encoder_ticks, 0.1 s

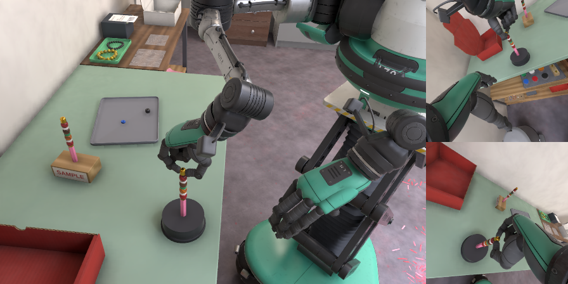R joints 97 31 -96 92 62 -108 127, 540 -163 154, 0 0 -100, 36 -93 0, 3, tips 17 34 106, 18 58 108, 7 45 64, -10 42 56, -22 42 51. L joints 60 46 -61 127 47 -77 41, 437 52 147, 1 -1 -100, -86 51 -1, 96, tips 15 12 123, 21 -106 124, 4 -106 125, -13 -107 122, -28 -104 102. Torso joints 262. Camera 829 191 617, -55 -54 -64, -72 69 5
3152,2397,952,3097,2755,823,3496,3,17,34,106,18,58,108,7,45,64,-10,42,56,-22,42,51,2730,2572,1357,3491,2580,1177,2515,96,15,12,123,21,-106,124,4,-106,125,-13,-107,122,-28,-104,102,262

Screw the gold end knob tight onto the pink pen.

3152,2397,951,3097,2755,823,3496,6,18,31,106,18,60,108,7,45,63,-10,42,56,-21,41,51,2730,2572,1357,3491,2580,1177,2515,96,15,12,123,21,-106,124,4,-106,125,-13,-107,122,-28,-104,102,262
